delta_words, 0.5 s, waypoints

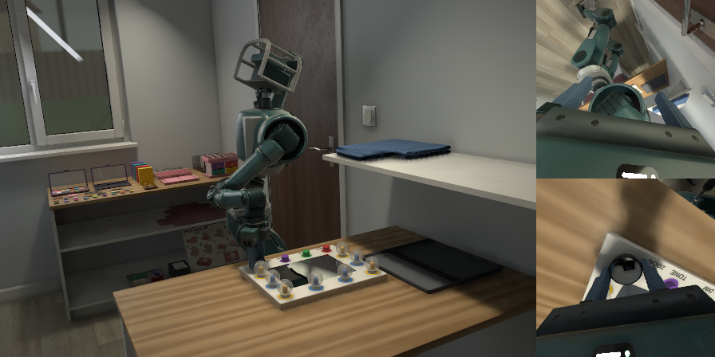R -70 573 1420, -1 100 0, 42 0 91, 53. L 2 200 2284, 22 81 -54, 89 -40 -23, 110. Base. Camera 618, -1 21 98, 100 6 0

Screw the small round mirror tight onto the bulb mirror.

R right 0 cw 7 close 3 L right 0 B500500500
